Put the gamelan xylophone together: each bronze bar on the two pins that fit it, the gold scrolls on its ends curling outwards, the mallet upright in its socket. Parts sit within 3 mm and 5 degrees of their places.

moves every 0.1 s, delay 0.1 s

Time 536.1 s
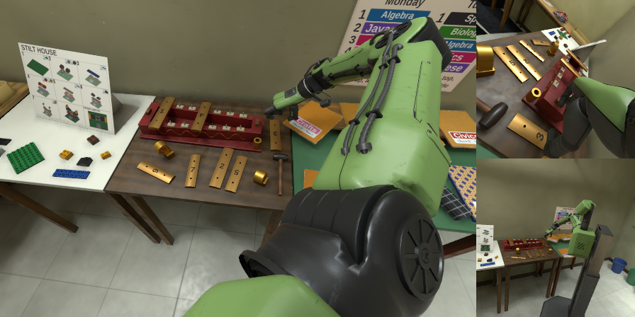C552 R536631400501599513400500508031t516515608i516578608m506544574r490540566e567540338 E454553

R500502500
R500507500e499508500
R500515500e500515500
R500522501e500520500
R500527501e500523500
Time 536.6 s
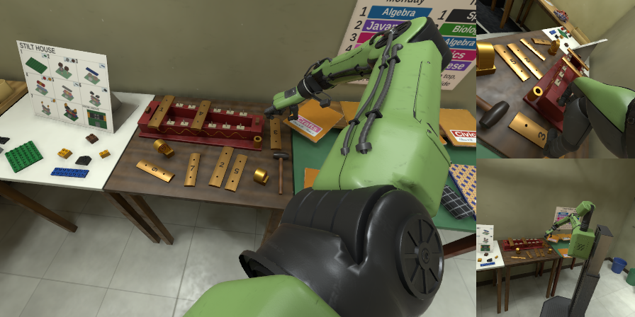C552 R536631400501599513400500508031t516515608i516578608m506544574r490540566e567540338 E454553

R500527501e500523500
R500525501e500523500
R499523501e500522500
R499523501e500522500
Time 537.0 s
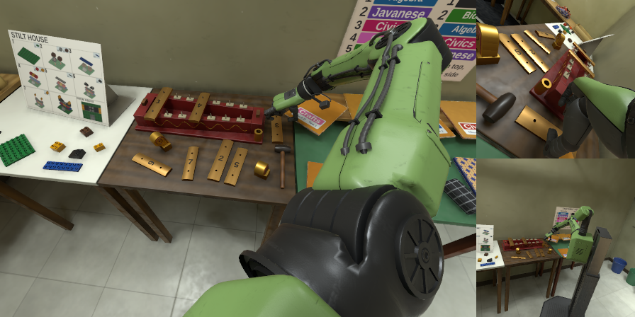C552 R536632400501599513400500508031t516515608i516578608m506544574r490540566e567540338 E454553

R499523501e500522500
R500520501e499522500
R500514501e499519501
R500507501e499510501
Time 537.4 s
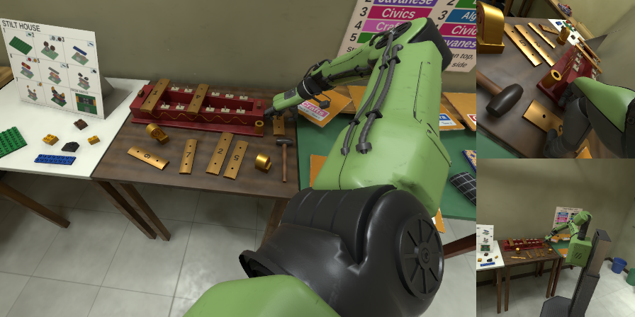C552 R536632400501599513400500508031t516515608i516578608m506544574r490540566e567540338 E454553

hold
hold
hold
R500505499e500505500
